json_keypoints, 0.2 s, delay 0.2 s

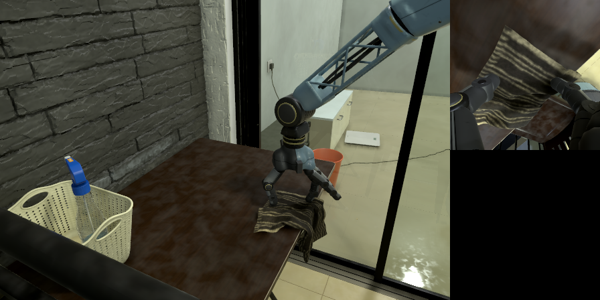R 878 -220 748, 0 -1 -100, -83 -56 1, 84, tips 0 -54 176, 30 124 157, 0 53 178, -30 125 157. Camera 632 565 1299, 46 -78 -43, -87 -49 -5
{"arm": {"points": [877.8, -218.3, 868.3, 921.0, -191.0, 747.9, 834.9, -248.8, 748.6], "thumb": [0.0, -53.8, 175.7], "index": [30.3, 124.5, 156.8], "middle": [0.0, 53.2, 178.0], "ring": [-30.3, 124.6, 156.8]}}

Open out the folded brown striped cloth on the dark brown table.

{"arm": {"points": [920.0, -208.5, 864.1, 962.2, -189.3, 744.9, 889.9, -240.5, 744.0], "thumb": [0.0, -44.8, 174.7], "index": [30.3, 120.5, 160.9], "middle": [0.0, 41.6, 177.2], "ring": [-30.3, 120.6, 160.8]}}
